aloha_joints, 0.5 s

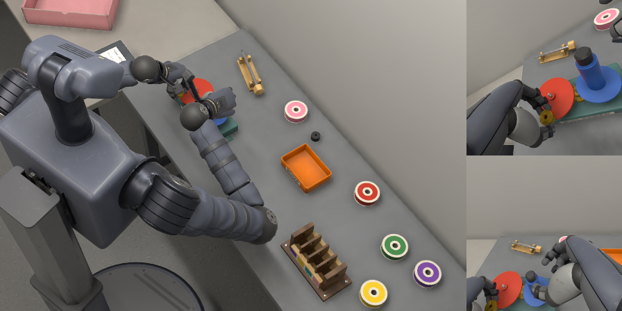R joints 34 21 -60 119 -2 -83 111, 510 21 206, 33 58 -74, 87 -50 -1, 21, tips 15 22 124, 15 72 125, 6 44 74, -10 40 66, -21 39 60. L joints 22 31 -39 111 14 -80 44, 517 162 102, 0 0 -100, -100 1 0, 20, tips 15 -29 124, 23 -65 125, 6 -64 125, -10 -43 56, -22 -42 51. Torso joints 817. Base. Camera -386 -749 1732, 43 33 -84, 62 -79 0
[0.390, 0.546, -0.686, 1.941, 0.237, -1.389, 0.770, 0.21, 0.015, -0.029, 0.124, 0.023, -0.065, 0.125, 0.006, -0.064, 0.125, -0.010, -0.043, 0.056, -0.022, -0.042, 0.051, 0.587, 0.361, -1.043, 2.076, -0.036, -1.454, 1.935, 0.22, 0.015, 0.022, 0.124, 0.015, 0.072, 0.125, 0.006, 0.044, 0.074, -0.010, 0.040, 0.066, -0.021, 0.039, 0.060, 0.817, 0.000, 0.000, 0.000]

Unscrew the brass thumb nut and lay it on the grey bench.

[0.375, 0.802, -0.736, 1.963, 0.722, -1.016, 0.205, 0.06, 0.015, -0.045, 0.119, 0.022, -0.058, 0.123, 0.006, -0.056, 0.123, -0.010, -0.044, 0.055, -0.021, -0.042, 0.051, 0.609, 0.285, -1.066, 2.023, -0.089, -1.518, 1.977, 0.22, 0.015, 0.021, 0.124, 0.015, 0.073, 0.125, 0.006, 0.044, 0.075, -0.010, 0.040, 0.066, -0.021, 0.039, 0.059, 0.817, 0.000, 0.000, 0.000]
